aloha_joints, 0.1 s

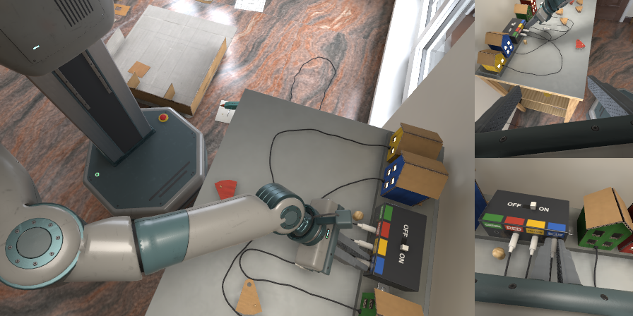R joints 78 6 -99 65 -143 42 65, 867 89 50, 72 28 -63, 37 -93 0, 11. L joints -13 63 49 128 -72 88 -16, 419 419 272, 46 -58 -67, -74 -67 7, 128. Torso joints 681. Base. Camera 717 -119 701, -28 30 -91, 74 67 -1
[-0.234, 1.104, 0.860, 2.242, -1.248, 1.538, -0.278, 1.00, 1.367, 0.108, -1.733, 1.137, -2.499, 0.741, 1.140, 0.09, 0.681, 0.000, 0.000, 0.000]

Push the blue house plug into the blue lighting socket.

[-0.234, 1.104, 0.859, 2.242, -1.249, 1.538, -0.278, 1.00, 1.363, 0.112, -1.729, 1.144, -2.519, 0.739, 1.153, 0.22, 0.681, 0.000, 0.000, 0.000]
